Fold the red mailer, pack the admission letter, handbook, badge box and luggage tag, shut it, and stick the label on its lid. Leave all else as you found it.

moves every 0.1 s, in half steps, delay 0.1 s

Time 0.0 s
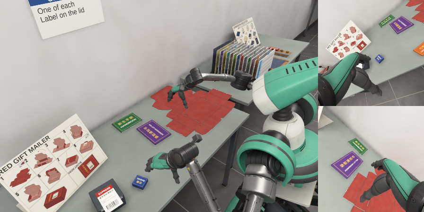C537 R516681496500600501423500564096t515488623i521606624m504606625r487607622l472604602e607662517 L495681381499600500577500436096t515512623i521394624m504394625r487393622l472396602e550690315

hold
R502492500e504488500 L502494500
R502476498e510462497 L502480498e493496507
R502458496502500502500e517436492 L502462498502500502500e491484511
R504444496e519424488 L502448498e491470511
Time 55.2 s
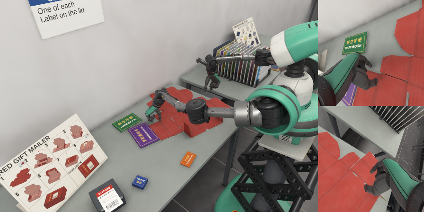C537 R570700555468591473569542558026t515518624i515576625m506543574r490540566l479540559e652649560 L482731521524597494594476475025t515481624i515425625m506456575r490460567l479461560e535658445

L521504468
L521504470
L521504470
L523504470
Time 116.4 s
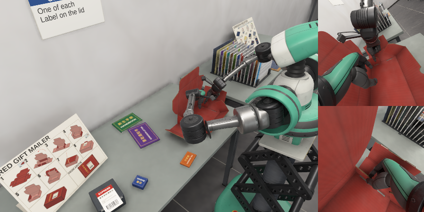C537 R568723555458591496536521591000t517539625i517550624m507545563r490543556l478542551e652642561 L555703525512597522461525411021t514480625i515431626m506457574r490460566l478461559e525654412

R504532500 L481492470496508480500t500502500i500493500
R504534500 L479498472496508480500t500501500i500496500
L479502472494510481500t500507500i500493500
L479504472494510481500t500502500i500498500
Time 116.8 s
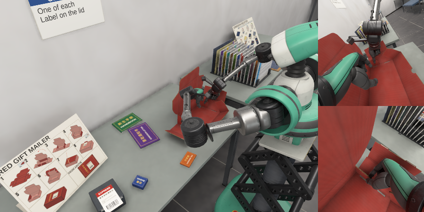C537 R568723555458591496536521591000t518539625i517550624m507545563r490543556l478542551e652642561 L552698518525595519459528413026t515482624i515424625m506457574r490460566l478461559e526654407

R504534498 L480504474494508481500t500507500i500494500
L478504474494508479500t500502500i500499500
L478502474494508481500t500506500i500494500
L479504472494508481500t500502500i500498500
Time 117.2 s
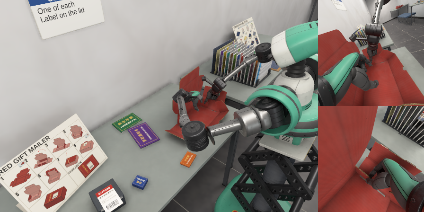C537 R568723555458591496536521591000t518539625i517550624m507545563r490543556l478542551e652642561 L549698512538592514457530415034t515487625i515419626m506457574r490460566l478461559e526657404

L479502472496508482500t501507500i500493500
L479504472496508482500t501502500i500498500
L481504472494508481500t500507500i500493500
L481504472494508481500t500503500i500497500e500502500
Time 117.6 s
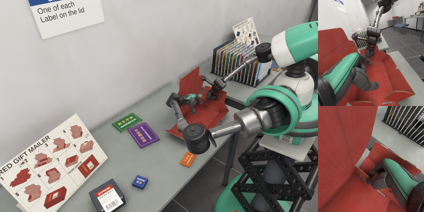C537 R568723555458591496536521591000t518539625i517550624m507545563r490543556l478542551e652642561 L546698505550586509457533416042t515493625i515414626m506457574r490460566l478461559e527659402

L480502474494508481500t500508500i500492500e500500502
L478502474494508481500t500504500i500497500e500504504
L480504474494508479500t500508500i500493500e502508504
L480504474496508482500t500511499i500490499
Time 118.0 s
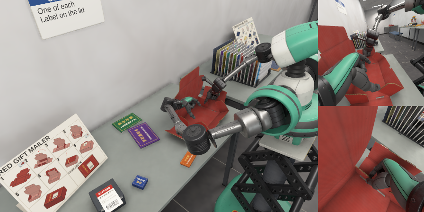C537 R568723555458591496536521591000t518539625i517550624m507545563r490543556l478542551e652642561 L543698498561579503457536417053t515500625i515407626m506457574r490460566l478461559e527659402

L487502485497506490500t500511498i500489498
hold
hold
hold
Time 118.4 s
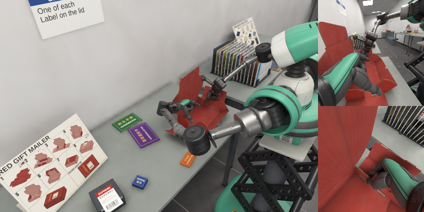C537 R568723555458591496536521591000t518539625i517550624m507545563r490543556l478542551e652642561 L541698494567574499457538418070t515511623i515395624m506457574r490460566l478461559e528660403

hold
hold
L495506506
L495508508
L495506508
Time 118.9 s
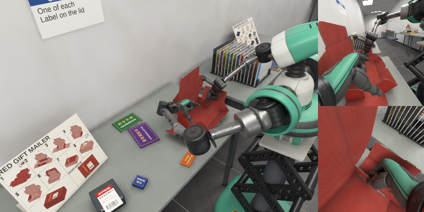C537 R568723555458591496536521591000t518539625i517550624m507545563r490543556l478542551e652642561 L540698494567574499456538418072t515512623i515395624m506457574r490460566l478461559e528660403

hold
hold
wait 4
Lt501499501i500499500
Lt518490503i502493497m500500508r500500502
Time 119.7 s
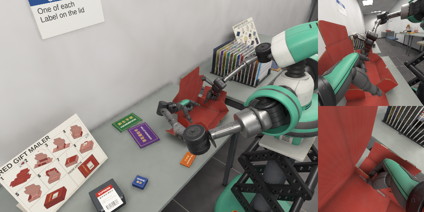C537 R568723555458591496536521591000t518539625i517550624m507545563r490543556l478542551e652642561 L540698495567574499456538418072t515512623i515394624m506457574r490460566l478461559e528661404

Lt548460496i505483492m498486535r499499521l501502506
Lt558431478i509468480m497441549r496469550l496489533
Lt534413459i509471479m498398520r493416542l486452543
Lt492422455m500413493r493400506l480425521
